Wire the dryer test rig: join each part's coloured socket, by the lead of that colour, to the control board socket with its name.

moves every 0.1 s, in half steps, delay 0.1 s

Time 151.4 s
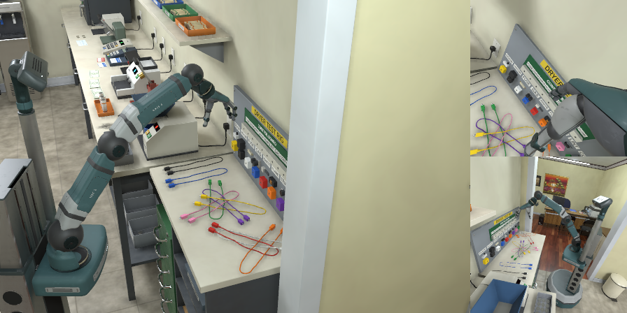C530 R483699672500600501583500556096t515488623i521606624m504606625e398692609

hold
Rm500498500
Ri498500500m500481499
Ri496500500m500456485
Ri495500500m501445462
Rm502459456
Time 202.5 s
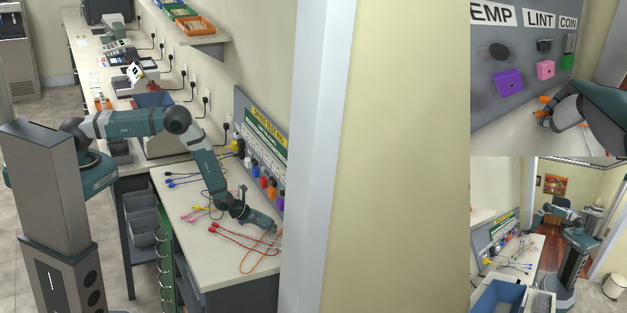C530 R533792630542576549576500435002t517534624i516556626m506544571e450674621

Rt502527489m500500497
Rm500500497
R496502501
R487492496m500500497
R477476493500502502500
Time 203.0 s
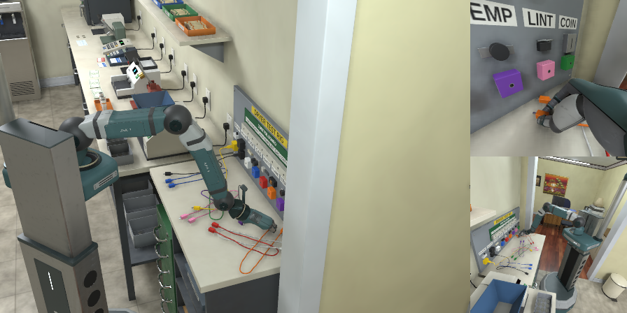C530 R533791630542576549576500435001t517534624i516556626m506544568e450673621

R465454493505506503500t501520493i504481492m500500497
R457440498511510506500t500513496i502488496m500500497
R462442516524516513500t500515495i500487495
R472450532533522517500t503517494i496484493m500501498
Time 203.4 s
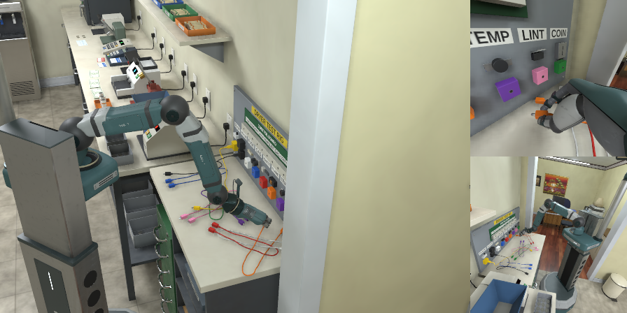C530 R525781629542575552572507431002t514534624i520557626m506544564e447659621

R480460541537526519500t505520493i501481492
R482466543535528521500t505518494i503483493
R481474547536528523500t503513496i502487496
R481482551534528523500
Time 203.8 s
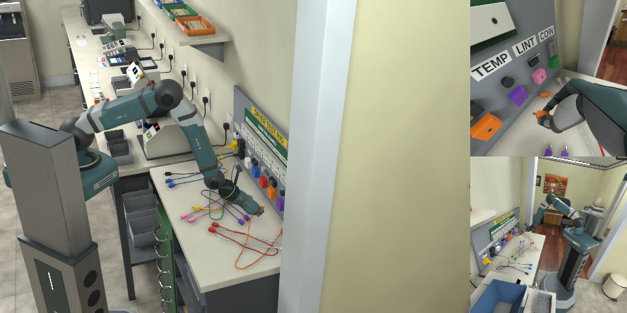C530 R521773638543565562555535424002t516534624i516557626m507545562e442650626

R482492553530528522500
R482502553528528522500
R485508551523526521500
R493510550519522519500
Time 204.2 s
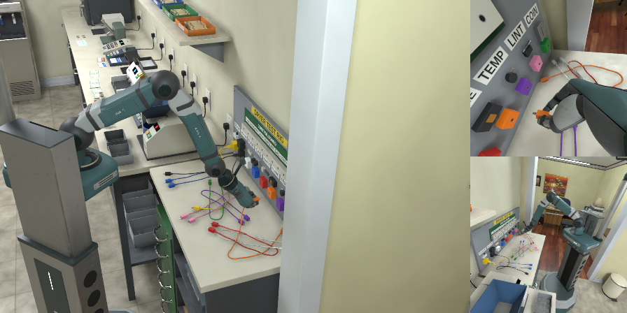C530 R517772650547559566531559426002t516534624i516558626m507545562e441647632

R512510541512514512500
R531508530507508505500
R531506520503502504500
R522502511
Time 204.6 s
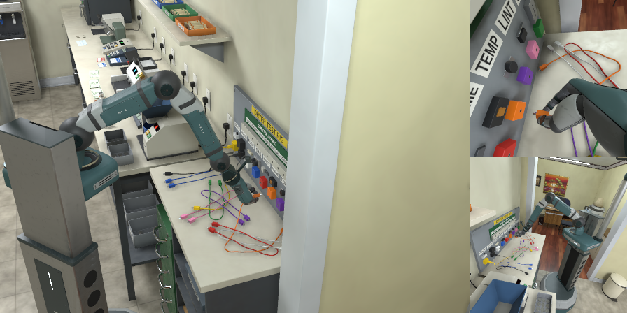C530 R520774657549557566519567428002t516534624i516558626m507545562e442651636

R511500504
R506500501
hold
hold
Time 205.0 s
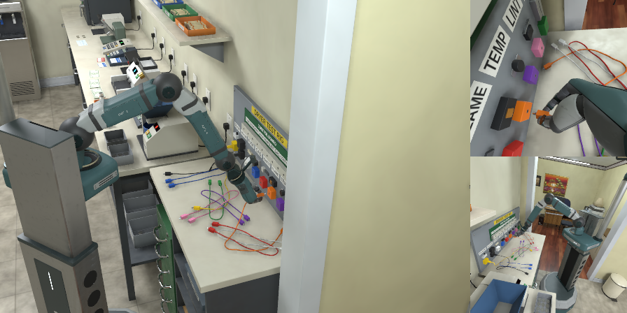C530 R523774658548557566519567428002t516534624i516558626m507545562e442652636

R500500500
hold
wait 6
R504500501
R510500502
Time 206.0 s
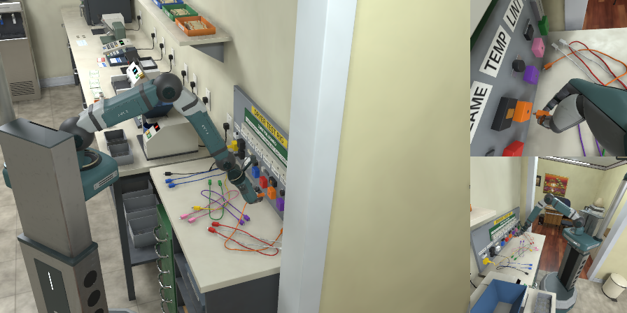C530 R523774658548557566519567428002t516534624i516558626m507545562e442652636

R512500502
R510498502
R508500501
R507500503
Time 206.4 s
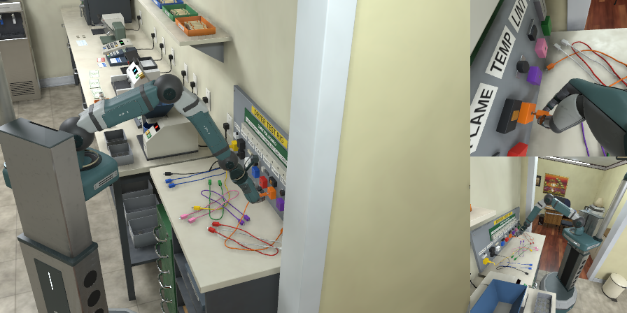C530 R525774659548557566519567428002t516534624i516558626m507545562e443653636

R507500503
R507498503500502502500
R507498503503504504500t503514496i503485494
R509496507503506506500t503516495i503482493
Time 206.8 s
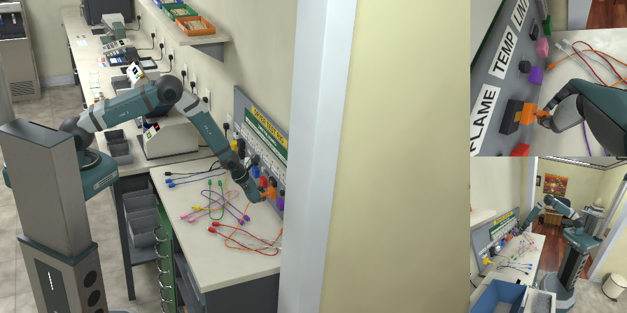C530 R526774659548558566517568429002t515534624i516558626m507545562e443654636

R511496508503508508500t504519494i504480492
R513496508503506506500t504521492i504478490
R511496506503504504500t504523491i504475489
Rt505524490i503472486
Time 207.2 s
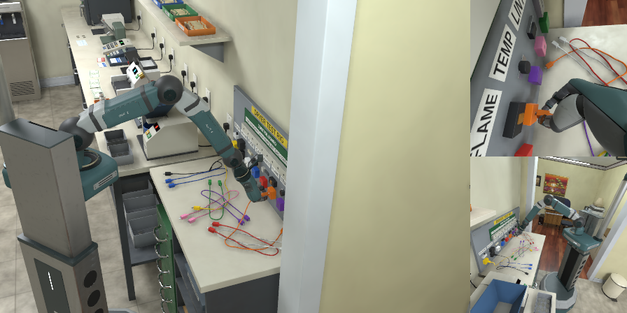C530 R527773660548559565510570429001t515536624i517558626m507545562e443654637

Ri504472487
hold
Rt506527488i506470485
R509500505500500500500t507528487i507469484
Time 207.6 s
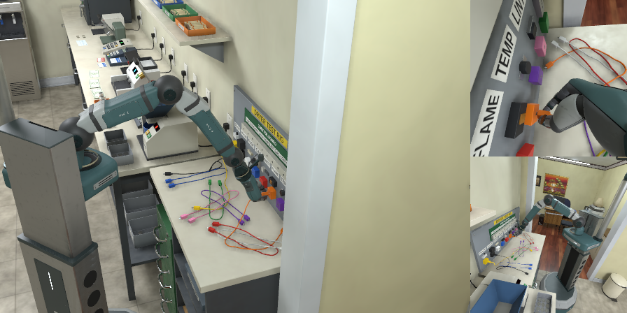C530 R527773660548559565510570429001t515536624i516558626m507545562e443654637

R511500508500502502500t507529487i507468484
R516498510503506506500
R518496511503508508500
R520496513503508508500
